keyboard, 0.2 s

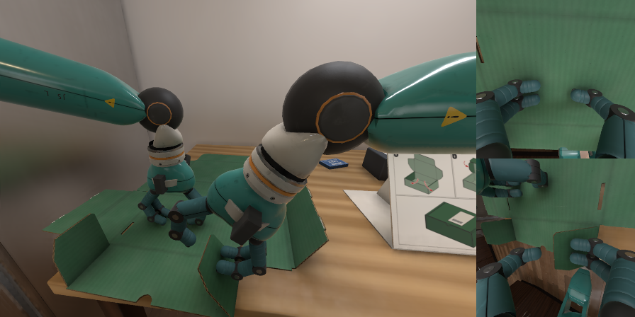R -48 217 170, -52 85 11, 84 53 -11, 39, tips 0 -28 129, 12 28 130, -12 28 130. L -129 270 286, -1 100 1, 99 1 -16, 42, tips 0 30 129, 12 -29 130, -12 -30 130. Base. Head 8 23. Camera 272, 0 39 92, 100 0 0

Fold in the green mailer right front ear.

R> d14 f1 s1 i1 e1 l9 x18 thumb 0 8 -4 index 0 -7 -2 middle 0 -7 -2 L> z2
